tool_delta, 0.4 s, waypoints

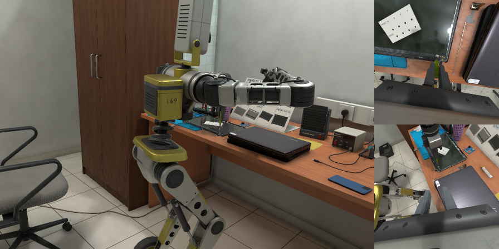R 324 322 1482, -35 71 61, 87 0 49, 30. L 210 461 1719, -1 100 2, 61 2 -79, 10. Base. Camera 1320, 1 29 96, 100 -4 0

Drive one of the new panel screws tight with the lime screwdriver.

R500500500 L499500502500499609490
